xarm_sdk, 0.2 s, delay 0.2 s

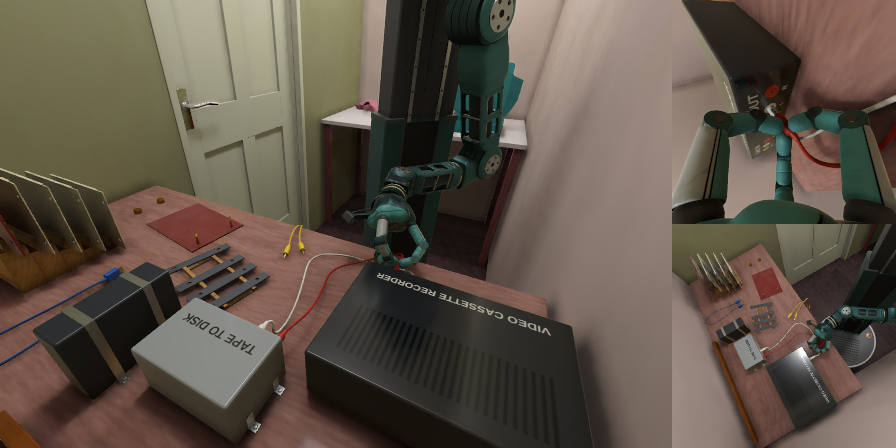R 306 -245 53, 79 -21 -58, -28 71 -64, 9, tips 0 -10 134, 13 7 135, -12 7 135. Base. Camera 716 -497 438, -82 25 -52, 29 96 1
arm.set_servo_cartesian([306.0, -245.0, 52.5, -132.0, 30.0, -129.4])
arm.set_gripper_position(53)
arm.move_thumb(0.0, -10.2, 133.9)
arm.move_index(12.7, 7.3, 135.2)
arm.move_middle(-12.0, 7.0, 135.3)
base.move(0.0, 0.0, 0.0)

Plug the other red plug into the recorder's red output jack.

arm.set_servo_cartesian([307.4, -250.2, 40.7, -132.8, 32.1, -134.6])
arm.set_gripper_position(0)
arm.move_thumb(0.0, -5.2, 130.9)
arm.move_index(1.6, 1.3, 128.2)
arm.move_middle(-1.0, 1.0, 128.3)
base.move(0.2, 0.0, 0.0)
